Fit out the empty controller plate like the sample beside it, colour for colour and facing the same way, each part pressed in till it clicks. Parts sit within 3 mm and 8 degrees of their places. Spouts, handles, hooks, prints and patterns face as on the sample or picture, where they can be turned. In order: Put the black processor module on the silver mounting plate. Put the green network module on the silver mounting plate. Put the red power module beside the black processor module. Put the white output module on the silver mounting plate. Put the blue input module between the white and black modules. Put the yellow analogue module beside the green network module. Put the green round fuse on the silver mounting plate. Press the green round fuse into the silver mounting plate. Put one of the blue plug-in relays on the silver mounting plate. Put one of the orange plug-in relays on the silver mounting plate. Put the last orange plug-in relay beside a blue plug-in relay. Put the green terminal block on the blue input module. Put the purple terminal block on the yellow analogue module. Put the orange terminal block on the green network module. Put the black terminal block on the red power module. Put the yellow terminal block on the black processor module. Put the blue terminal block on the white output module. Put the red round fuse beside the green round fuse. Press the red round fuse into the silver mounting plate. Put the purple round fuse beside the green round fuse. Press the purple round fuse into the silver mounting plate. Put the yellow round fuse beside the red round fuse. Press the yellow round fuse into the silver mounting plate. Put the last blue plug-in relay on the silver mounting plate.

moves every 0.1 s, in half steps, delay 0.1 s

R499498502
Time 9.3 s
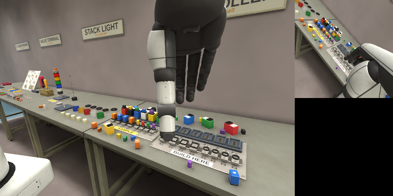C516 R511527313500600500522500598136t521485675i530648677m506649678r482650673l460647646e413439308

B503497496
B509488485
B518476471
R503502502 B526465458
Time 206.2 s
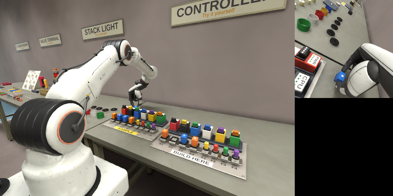C516 R476594510500600500424500565017t521538677i521592678m509562605r486557594l470555585e471500400

R500500498t500504500
Rt500504500i501495500
Rt500505499i501494498r500500499l500500499
Rt501514496i502485495m500500496r500500496l501501497
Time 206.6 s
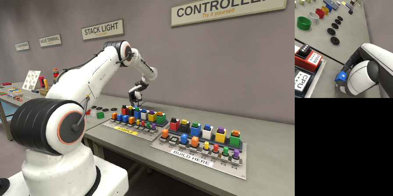C516 R476594510500600500424500565013t521541677i522588679m509562605r486557594l470555585e471500400

Rt503524492i504477491r500500496l501501496
Rt503526492i504476491m500500495r500500496l501501496
Rt502526492i504475491m500500495r500500496l501501496
R501494496r500500496
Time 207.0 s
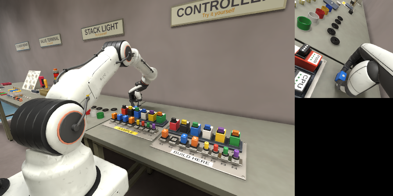C516 R476595510500600500424500565010t522543676i522586678m509562601r486557589l470556581e471500400

R505478487502504500500m500500496r500501496l500501497
R512460476502508500500t503526492m500500496r500501496l500501497
R520448458500516500500
R527446441498522500500m500500496r500501496l500501497
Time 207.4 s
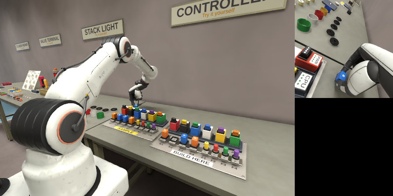C516 R477591508500600501426500568011t521542676i522586678m509563596r486558584l470558577e471494397

R531442429500524500500
R535440422500526500500m500501496r499501497l500501497
R538442417498528500500
R539448415498530500500m500501498r499502499
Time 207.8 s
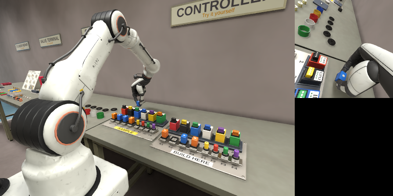C516 R485577491500600501442499582011t521542676i522586678m509563590r486559580l469559573e469472377

R539460413498532500500
R543472407498532500500
R543482405498532501500
R544490404498534500500
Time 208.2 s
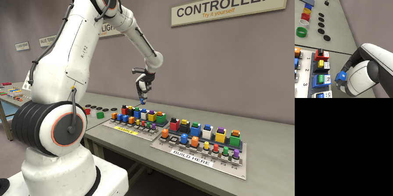C516 R494570472500600502464498593011t521543676i522586678m509564589r485560580l469559572e465459359

R544496404498534500500
R544498404498534500500
R546498404496534499500
R546498404496534499500
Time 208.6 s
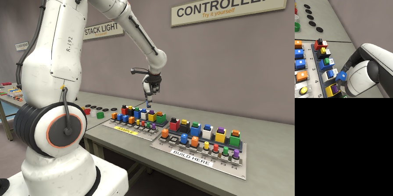C516 R502569454500600502486498599011t521543676i522586678m509564589r485561580l469559572e461454347

R546502404496534499500
R546506404498534500500
R545508406499532498500
R545512406497534497500
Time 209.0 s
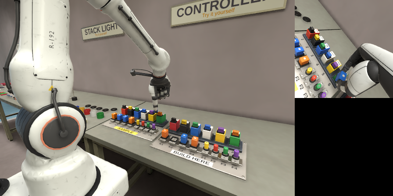C516 R513570430500600503516498599011t521543676i522586678m509564589r485561580l469559572e452451332

R545514406496534499500
R546516404496534499500
R545522406496534499500
R541530413496532499500
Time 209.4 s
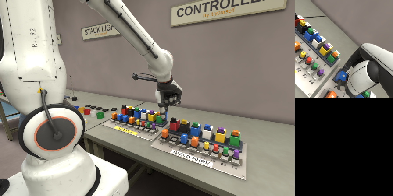C516 R521573412500600502538498593011t521543676i522586678m509564589r485561580l469559572e447450326

R533544432496524499500
R523552456497516497500
R514548475497508497500
R508534485498504500500
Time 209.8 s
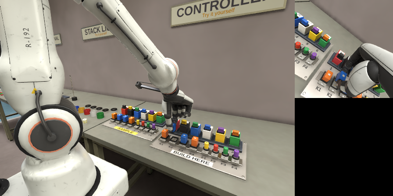C516 R528583397501600501555498583011t521543676i522586678m509564589r485561580l469559572e449450327

R505514495
R502504499
hold
hold
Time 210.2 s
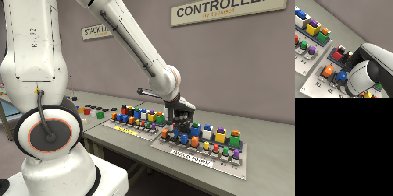C516 R529586396501600501556499583011t521543676i522586678m509564589r485561580l469559572e451450328

hold
hold
R498500501
hold
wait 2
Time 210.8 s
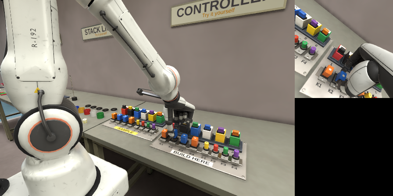C516 R529586396501600501556499583011t521543676i522586678m509564589r485561580l469559572e451450328

R502500500
R502504500500502500500
R502510500
R500514500
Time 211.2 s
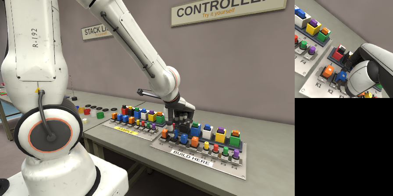C516 R529587396501600501557499582011t521543676i522586678m509564589r485561580l469559572e452450329

R498518500
R499520498
R499526498t504527492
R497528497t502526492
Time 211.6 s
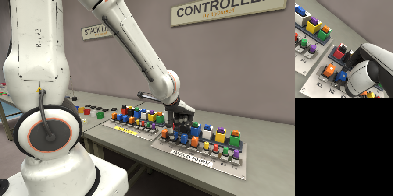C516 R529590396501600501557498582011t521542676i522585678m509564589r485561580l469559572e454450330

R497528497
hold
hold
hold
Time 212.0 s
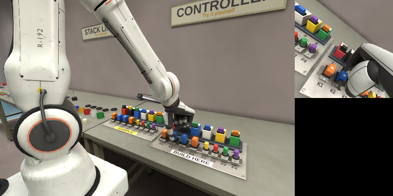C516 R529591396501600501557498582012t521541676i522585677m509564589r485561580l469559572e455451331

R497512495t501514497i502488497
R497506495t501500500i500499500
R497504495t500499500i500501500
R497500497t500498500
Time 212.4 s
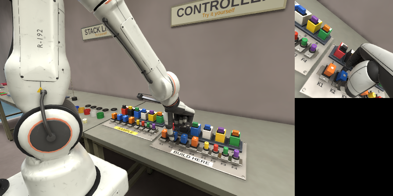C516 R529591396501600501557498582013t521541677i522587678m509564589r485561580l469559572e455451330

Rt500498500i500500499
R499494498t500497500i500501499
R503474497t500492500i500510500m500498504r500500504l501498504
R509448498t500493500i499513500m500497506r500498505l500498504
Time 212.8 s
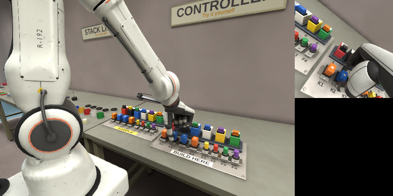C516 R529590396501600501557499582018t521538676i522590677m509564589r485561580l469559572e454451330

R515434497t500496500m499499511r500497509l501498508
R521430497i500503500m499500509r500498507l501498506
R526422494m500501508r500500505l500500504
R532408493m500500503r500500503l500500502
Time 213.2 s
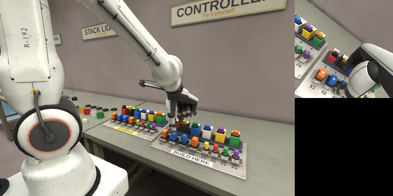C516 R532576395501600501557499582028t521532676i521602678m509562601r486558590l469556581e446450325

R535404492m500500503r500500503l501500502
R532414493498500501500l501500502
R528430494r500499502l501500502
R519452496
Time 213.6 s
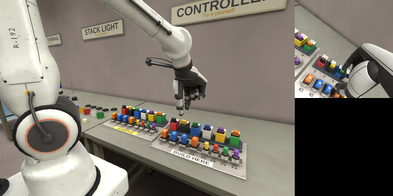C516 R540555393501600500557499582028t521532676i522601678m509561605r486557593l470556584e440450322

R511474498r500500501
R504490499
hold
R500500500
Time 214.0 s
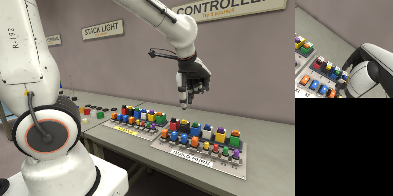C516 R541551393500600500557500582028t521532676i522601678m509561605r486557594l470556584e440450322

hold
hold
hold
hold
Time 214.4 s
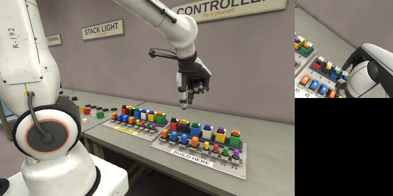C516 R541552393500600500557500582028t521532676i522601678m509561605r486557594l470556584e440450322

hold
hold
hold
hold
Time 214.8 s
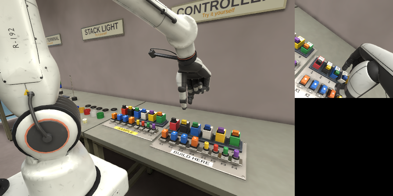C516 R541552393500600500557500582028t521532676i522601678m509561605r486557594l470556584e440450322

done
